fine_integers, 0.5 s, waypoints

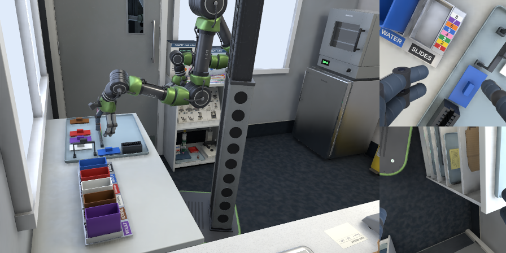R 224 -175 128, 35 18 -92, 87 31 39, 126, tips 0 -75 146, 12 74 147, -12 74 147. L 471 350 155, 9 16 -98, 73 -69 -5, 61, tips 0 53 145, 12 -24 146, -12 -26 147. Base. Camera 136 1503 746, -2 -90 -43, -100 -1 7
22432,-17471,12821,16668,23804,5276,12610,0,-7486,14558,1151,7369,14672,-1152,7369,14671,47054,34980,15501,-27750,-11878,-2191,6122,0,5324,14532,1152,-2442,14626,-1151,-2574,14655,0,0,0

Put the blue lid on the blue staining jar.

22435,-17473,12819,16679,23814,5289,12610,0,-7483,14560,1151,7360,14675,-1152,7360,14675,47713,26910,6526,-29906,-5893,-2401,3789,0,3296,14541,1151,-2042,14626,-1152,-2074,14655,16,-20,-1
